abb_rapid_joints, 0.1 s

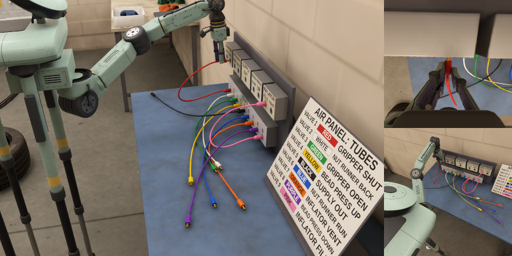R joints -47 114 86 47 -105 -104 -4, 836 233 213, 9 0 -100, 2 -100 0, 14. Torso joints 616. Base. Camera 431 -1401 800, 14 86 -49, 98 -18 -4
MoveAbsJ [-47.0,113.8,86.0,46.7,-104.9,-103.9,-3.9], vmax, fine, tool0;
g_MoveTo 13.7;
Set_torso [616.2];
Set_base [0.0,0.0,0.0];

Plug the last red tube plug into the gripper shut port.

MoveAbsJ [-44.4,113.5,86.7,42.7,-103.7,-104.1,-2.2], vmax, fine, tool0;
g_MoveTo 0.0;
Set_base [0.1,0.0,0.0];
